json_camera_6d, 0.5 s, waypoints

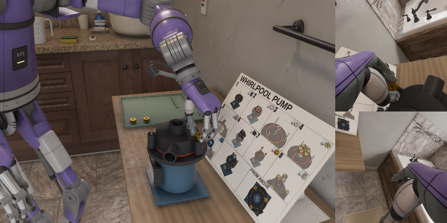R -289 151 525, -1 89 45, 89 21 -40, 96, tips 15 -12 123, 21 106 124, 4 106 125, -13 107 122. L 81 58 753, -1 89 46, -68 -34 65, 18, tips 17 -29 124, 24 -62 126, 6 -61 125, -10 -40 59. Base. Camera 596, 1 -89 -45
{"right": {"position": [-0.289, 0.151, 0.525], "rotation": [0.453, -0.401, 0.796, 0.891, 0.211, -0.401], "gripper": 0.096, "thumb": [0.015, -0.012, 0.123], "index": [0.021, 0.106, 0.124], "middle": [0.004, 0.106, 0.125], "ring": [-0.013, 0.107, 0.122]}, "left": {"position": [0.081, 0.058, 0.753], "rotation": [-0.730, 0.309, -0.609, -0.683, -0.340, 0.647], "gripper": 0.018, "thumb": [0.017, -0.029, 0.124], "index": [0.024, -0.062, 0.126], "middle": [0.006, -0.061, 0.125], "ring": [-0.010, -0.040, 0.059]}, "base": [0.000, 0.000, 0.000]}

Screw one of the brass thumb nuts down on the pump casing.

{"right": {"position": [-0.289, 0.151, 0.525], "rotation": [0.453, -0.401, 0.796, 0.892, 0.210, -0.401], "gripper": 0.096, "thumb": [0.015, -0.012, 0.123], "index": [0.021, 0.106, 0.124], "middle": [0.004, 0.106, 0.125], "ring": [-0.013, 0.107, 0.122]}, "left": {"position": [0.081, 0.058, 0.754], "rotation": [-1.000, -0.009, 0.009, 0.012, -0.453, 0.891], "gripper": 0.004, "thumb": [0.015, -0.035, 0.122], "index": [0.023, -0.056, 0.124], "middle": [0.006, -0.058, 0.123], "ring": [-0.010, -0.042, 0.056]}, "base": [0.000, 0.000, 0.000]}
